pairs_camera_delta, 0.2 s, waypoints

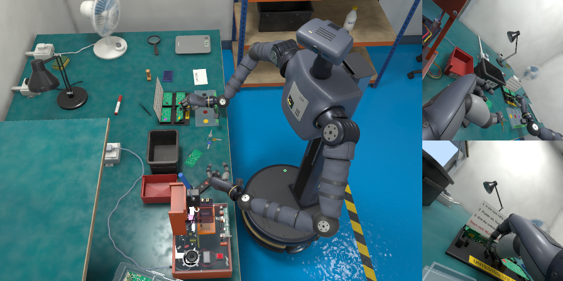R -155 -167 1978, -76 38 52, -65 -45 -62, 0, tips 15 41 124, 17 53 125, 6 44 70, -10 40 62, -21 39 55. L 26 109 1607, -5 -72 69, 99 -12 -6, 27, tips 15 -18 124, 15 -76 125, 6 -43 74, -10 -40 66, -21 -39 59. Base. Camera 1542, 0 -59 -81

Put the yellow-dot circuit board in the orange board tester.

R: position x=+30 y=+9 z=-56 rotation rx=+3.0 ry=-3.7 rz=+0.6 thumb thumb_x=+1 thumb_y=+8 thumb_z=-3 index index_x=+2 index_y=-12 index_z=-4 middle middle_x=+0 middle_y=+0 middle_z=-4 ring ring_x=+0 ring_y=+1 ring_z=-4 little little_x=+0 little_y=+0 little_z=-2 | L: position x=+0 y=+0 z=+0 grip=-1 thumb thumb_x=+0 thumb_y=+0 thumb_z=+0 index index_x=+0 index_y=+0 index_z=+0 middle middle_x=+0 middle_y=+0 middle_z=-1 ring ring_x=+0 ring_y=+0 ring_z=+0 little little_x=-1 little_y=+0 little_z=+0 | base forward=+0 left=+0 turn_left=+0.0
